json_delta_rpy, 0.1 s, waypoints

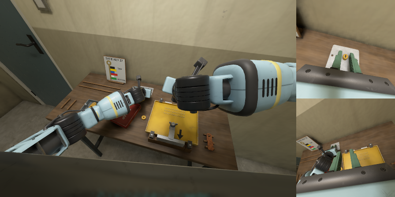R 461 -78 1101, 76 0 -65, -16 -97 -19, 26. L 676 65 871, 81 -13 -57, -16 -99 0, 23. Base. Camera 116 6 1421, 66 5 -75, 7 -100 0

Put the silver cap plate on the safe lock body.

{"right": {"position": {"x": -0.3, "y": 0.5, "z": -0.9}, "rotation": {"roll": 0.2, "pitch": 0.5, "yaw": 0.1}}, "left": {"position": {"x": -0.6, "y": 0.4, "z": 0.5}, "rotation": {"roll": 0.3, "pitch": 0.0, "yaw": -0.5}, "grip": 0.00}, "base": {"forward": 0.0, "left": -0.1, "turn_left": 0.0}}
